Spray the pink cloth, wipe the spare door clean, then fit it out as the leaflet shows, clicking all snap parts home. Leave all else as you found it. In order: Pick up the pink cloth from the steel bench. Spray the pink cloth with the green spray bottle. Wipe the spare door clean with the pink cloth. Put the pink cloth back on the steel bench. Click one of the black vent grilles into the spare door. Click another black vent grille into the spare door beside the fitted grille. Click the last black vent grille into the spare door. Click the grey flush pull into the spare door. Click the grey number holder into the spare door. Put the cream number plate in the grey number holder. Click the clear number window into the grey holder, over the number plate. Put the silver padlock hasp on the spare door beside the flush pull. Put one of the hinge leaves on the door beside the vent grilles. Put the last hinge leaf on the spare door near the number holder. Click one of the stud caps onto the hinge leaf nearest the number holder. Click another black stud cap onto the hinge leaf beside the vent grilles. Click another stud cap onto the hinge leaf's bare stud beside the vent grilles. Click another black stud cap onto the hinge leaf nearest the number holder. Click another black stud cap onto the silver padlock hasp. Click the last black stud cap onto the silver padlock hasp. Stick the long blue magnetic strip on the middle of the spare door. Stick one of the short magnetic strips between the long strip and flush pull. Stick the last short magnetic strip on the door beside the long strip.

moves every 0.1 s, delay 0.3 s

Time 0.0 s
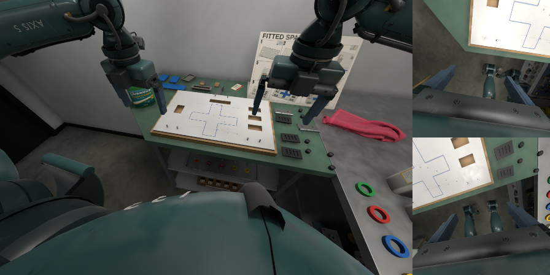C549 R546557317500600501596501471110e607517275 L456563332500600500596500472110e389519300 E517549

hold
L500490502504499499500
L501474506510497497500
L501463510515496496500
L500461512516495496500
L500461513516495496500
L500462512516496496500
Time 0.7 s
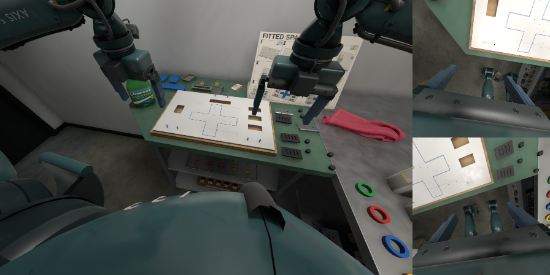C549 R546557317500600501596500471110e607517275 L456556334503599510597500474110e388518298 E517549

L500461512516496497500e500488494
L500460511516495497500
L500470508512496498500
L500486504
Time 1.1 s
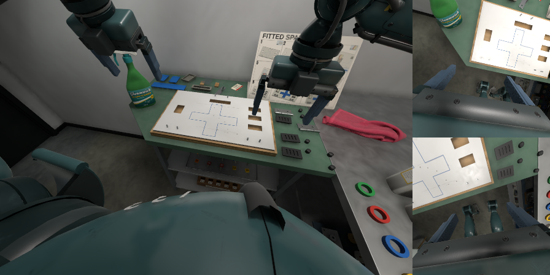C549 R546557317500600501596501471110e607517275 L456539339507594534598500481110e387516296 E517549

hold
hold
hold
B504502502
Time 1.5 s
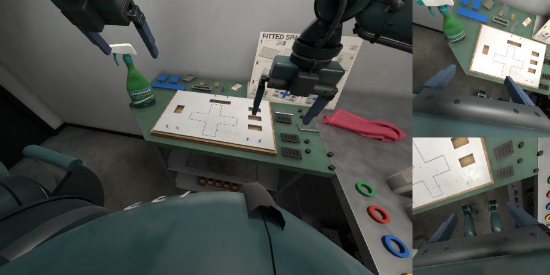C549 R546557317500600501596500471110e607517275 L456529342507588546599500485110e387512295 E517549

B514509506
B528517511
B540525516
B546529519
B548530520
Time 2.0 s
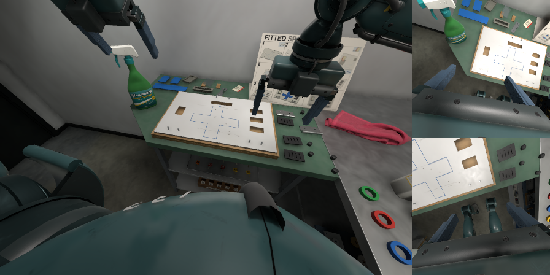C549 R546556317500600501596501471110e607517276 L456529342507588546599500485110e387512295 E517549

B544527518
B535522514
B523515510
B510507504
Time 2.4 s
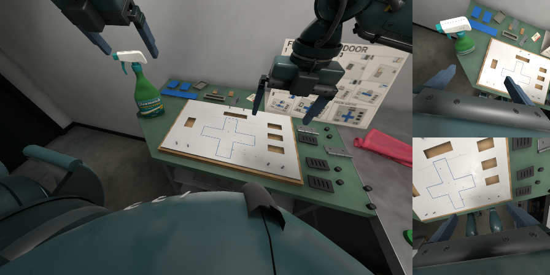C549 R546557317500600501596500471110e608517271 L456530342507589546599500485110e389512292 E517549

hold
hold
hold
hold
